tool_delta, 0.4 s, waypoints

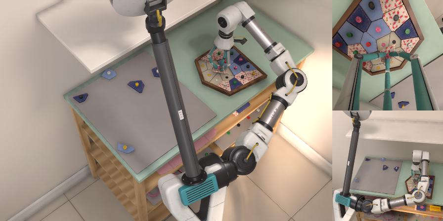R 248 1387 1234, -1 100 0, -56 0 -83, 11, tips 0 -12 199, 10 5 199, -11 6 199. Base. Camera 1445, 0 81 58, 100 0 0

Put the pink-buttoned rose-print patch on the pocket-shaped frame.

R518474506501501494489t500506497i493496497m508495497 B500500500
